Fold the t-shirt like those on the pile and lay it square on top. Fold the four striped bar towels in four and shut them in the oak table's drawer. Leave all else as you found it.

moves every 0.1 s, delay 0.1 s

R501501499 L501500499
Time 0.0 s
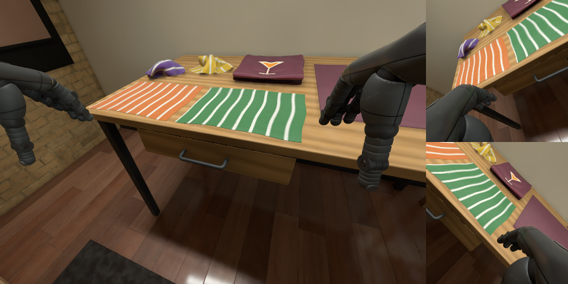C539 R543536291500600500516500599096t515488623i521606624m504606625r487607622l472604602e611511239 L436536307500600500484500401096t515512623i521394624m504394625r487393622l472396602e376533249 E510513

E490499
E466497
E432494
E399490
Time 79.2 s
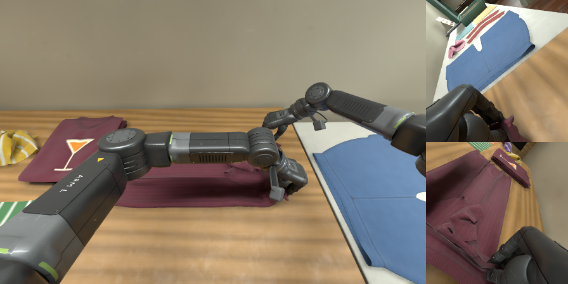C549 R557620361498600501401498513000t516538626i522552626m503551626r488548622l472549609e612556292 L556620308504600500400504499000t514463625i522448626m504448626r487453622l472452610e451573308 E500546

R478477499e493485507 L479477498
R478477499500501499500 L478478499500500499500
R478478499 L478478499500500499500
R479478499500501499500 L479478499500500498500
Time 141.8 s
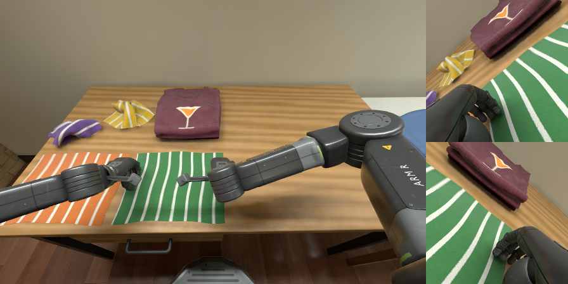C550 R508636321500600502500498600045t515516624i521577625m504577625r487577622l473579609e583564301 L436636322500600502500502400045t515483625i521423625m504423625r487422622l472420609e372567247 E500546

R501507499 L501507498
hold
hold
R500503498t500503500i500498500m500497500r500497500l500497500 L501503499t500497500i500502500m500502500r500503500l500503500
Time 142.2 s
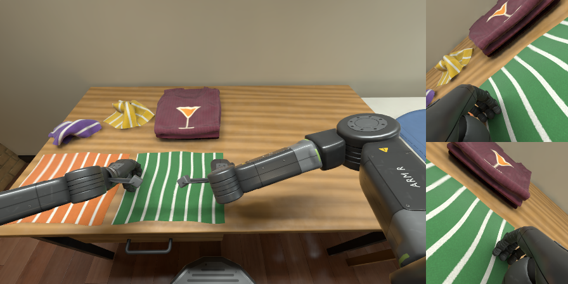C550 R508637322500600502500498600045t515516624i521577625m504577625r487577622l473579609e583565302 L436637322500600502500502400045t515483625i521423625m504423625r487422622l472420609e372568248 E500546

Rt500505500i500495500m500495500r500495500l500495500 L501504499t500495500i500505500m500505500r500505500l500506500
Rr500494500l500495500 Lr500505500
R501504499i500496500m500495500r500494500l500495500 Li500504500m500504500r500505500l500506500
Rt500505500i500496500m500495500r500494500l500495500 Lt501494500i500504500m500504500r500505500l500505500
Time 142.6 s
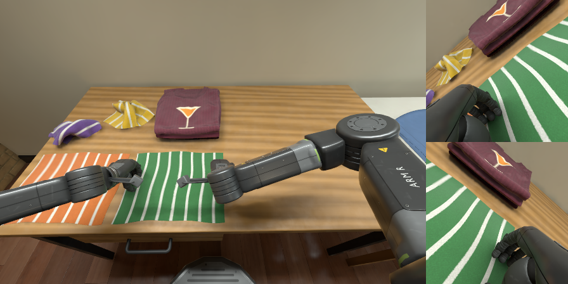C550 R507637322500600502500498600038t514518625i521572625m504572625r487571622l473574609e583565302 L436637322500600502500502400039t514482625i521428625m504428625r488428622l472427609e372568248 E500546

Ri500496500m500495500r500494500l500495500 Li500504500m500504500r500505500l500505500
Rt501506500i500496500m500495500r500494500l500495500 Lt501494499i500504500m500504500r500505500l500505500
Rt501506500i500496500m500495500r500494500l500495500 Lt501493499i500504500m500504500r500505500l500505500
Rt501507500i500496500m500495500r500494500l500495500 Lt501493500i500504500m500504500r500505500l500505500
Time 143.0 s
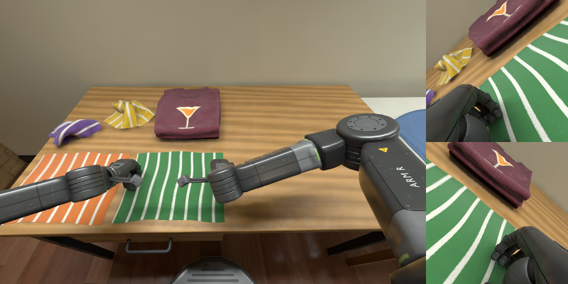C550 R507637322500600502500498600031t514520625i521567625m504565625r487564622l472568609e583565302 L436637322500600502500502400031t515478624i521433625m504433625r488434622l472433609e372568249 E500546

Rt501507499i500496500m500495500r500494500l500495500 Li500504500m500504500r500505500l500505500
Rt501508499i500496500m500495500r500494500l500495500 Li500504500m500505500r500505500l500505500
Rt500507499i500496500m500495500r500494500l500495500 Lt501493500i500504500m500504500r500505500l501505500
Rt500506500i500495500m500495500r500494500l500495500 Lt501492499i500505500m500505500r500506500l501505500
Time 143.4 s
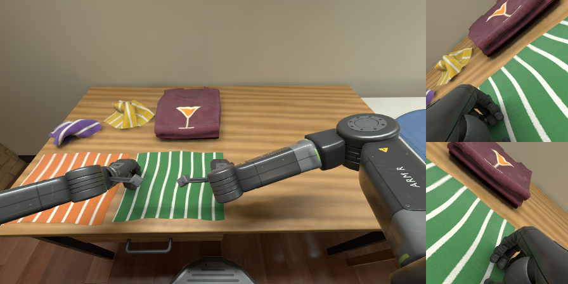C550 R508637322500600502500498600020t515526624i521562625m504559625r487556622l472561609e583565302 L436637322500600502500502400023t514476625i521438625m504438625r488440622l472439609e372568248 E500546

Rt500505500i500495500m500495500r500494500l500495500 Li500505500m500505500r500506500l500505500
Rt500505500i500495500m500495500r500494500l500495500 Lt500493499i500505500m500505500r500506500l500505500
Rt500507500i500495500m500495500r501494499l500495500 Lt500494500i500505500m500505500r500506500l500505500
Ri500495500m500495500l500495500 Li500505500m500505500r500506500l500505500
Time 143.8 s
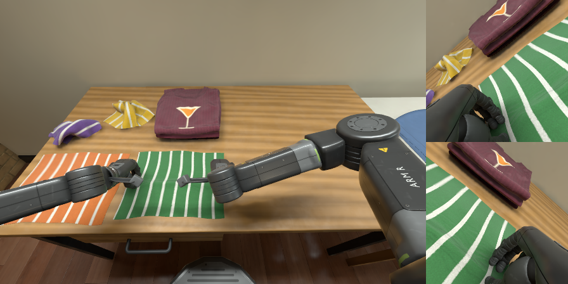C550 R508637322500600502500498600011t514529625i521556625m504554626r487549622l472555609e583565302 L436637322500600502500502400011t515469624i521443626m504444625r487447622l472445609e372568248 E500546

Rt501507500i500495500m500495500l501494500 Lt500495500i500506500m500505500r500506500l500505500
Rt501502500i500495500m500494500 Lt500494500i500506500m500505500l500504500
Ri500495499m500494499 Lt500493500i500506499m500505500
Rt501504499m500497499 Lt500493500i500505499m500505500
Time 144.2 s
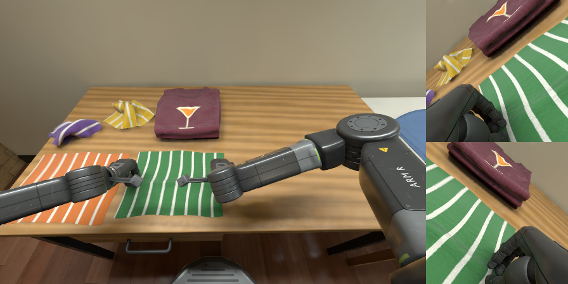C550 R508637322500600502500498600005t515530625i521551626m504550627r488547621l473549609e583565302 L436637322500600502500502400000t515465625i521450625m504450625r487453622l472451609e372568248 E500546

Rt501514497i500496499m501497498 Lt501494499i500503499m500501500
Rt502520495i499495498m501495497 Lt501488496i500506497m500503498
Rt502524493i499493497m501494497 Lt502482493i499510496m500504497
Rm500493497 Lt502481493i499511496
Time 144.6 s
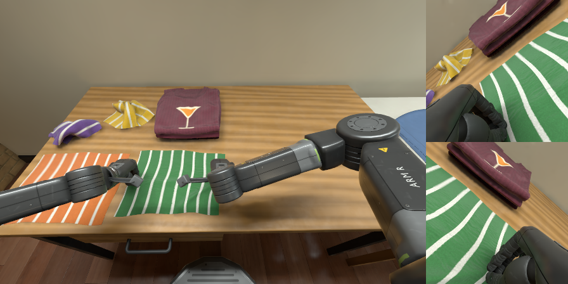C550 R508637322500600502500498600000t515539624i521548625m504548625r488547621l473549609e583565302 L436637322500600502500502400000t514460624i521452625m504453624r487453622l472451609e372568248 E500546

Ri499492497 L500503498
hold
Rm501496498
Rt502515494i500490496
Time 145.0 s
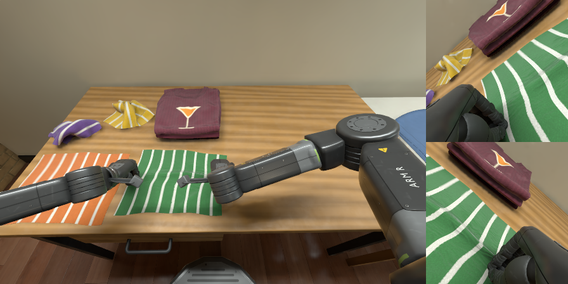C550 R508637322500600502500498600000t514541623i520549625m504546625r488547621l473549609e583565302 L436637322500600502500502400000t514458624i523452625m503453624r487453622l472451609e372568248 E500546

L500503498500500501500
hold
R501502498m500497499
R500497498 L500498499
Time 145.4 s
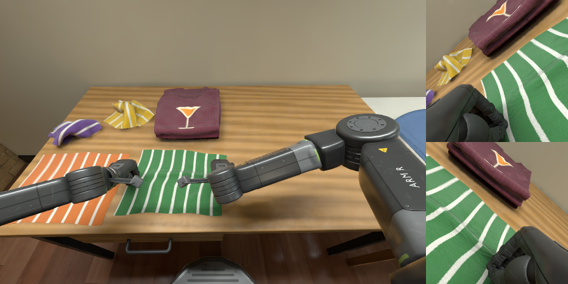C550 R508637322500600502500498600000t515542623i522549625m505545624r488547621l473549609e583565302 L436637322500600502500502400000t514458623i523452625m503453624r487453622l472451609e372568248 E500546

R500490498 L500491499m501503499
R501481498e503487501 L500480499
R502473497m500497498e504481502 L500472497
R502469498e505480501 L500469497
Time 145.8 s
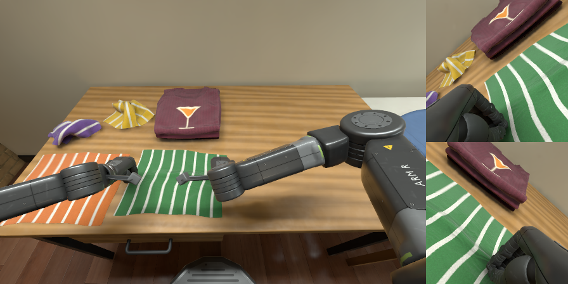C550 R508630322500600502501498600000t515542623i522549625m504545625r488547621l473549609e584560302 L435630322500600502500502400000t514458624i523452625m504453625r487453622l472451609e372565247 E500546

R502469498e505482500 L501469498t502491497i498505498m500500499r500496500l500498500
R503468499t501511496i498494497m500502499r500504500l500504500e507481499 L502468500500501500500i498504498l500496500
R504467500500499500500e508479499 L502466501500502500500
R505465501501498500500t501509497i498494497 L504465501501503500500t502490496
